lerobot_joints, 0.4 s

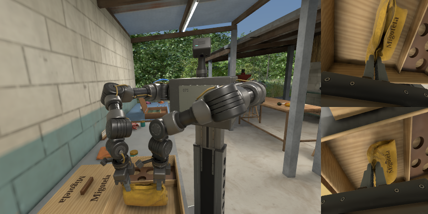R joints 97 12 -124 82 -63 20 37, 536 -159 136, -18 -1 -98, -83 -54 16, 7. L joints 94 -3 -115 90 -55 8 127, 462 -46 136, -8 -16 -98, -83 -54 15, 5. Torso joints 818. Base. Camera 926 312 602, -80 -57 -19, -57 82 -5
{"right_j1.pos": 96.6, "right_j2.pos": 12.4, "right_j3.pos": -123.8, "right_j4.pos": 81.7, "right_j5.pos": -62.8, "right_j6.pos": 20.5, "right_j7.pos": 36.7, "right_grip.pos": 6, "left_j1.pos": 93.8, "left_j2.pos": -3.2, "left_j3.pos": -115.4, "left_j4.pos": 89.6, "left_j5.pos": -55.0, "left_j6.pos": 8.1, "left_j7.pos": 127.3, "left_grip.pos": 5, "t1.pos": 817.7, "forward.pos": 0.0, "left.pos": 0.0, "turn_left.pos": 0.0}

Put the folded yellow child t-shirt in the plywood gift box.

{"right_j1.pos": 91.5, "right_j2.pos": 5.5, "right_j3.pos": -127.4, "right_j4.pos": 68.0, "right_j5.pos": -60.0, "right_j6.pos": 23.0, "right_j7.pos": 31.9, "right_grip.pos": 5, "left_j1.pos": 89.9, "left_j2.pos": -3.2, "left_j3.pos": -119.5, "left_j4.pos": 81.1, "left_j5.pos": -52.8, "left_j6.pos": 9.6, "left_j7.pos": 120.0, "left_grip.pos": 0, "t1.pos": 817.9, "forward.pos": -0.2, "left.pos": 0.0, "turn_left.pos": 0.0}
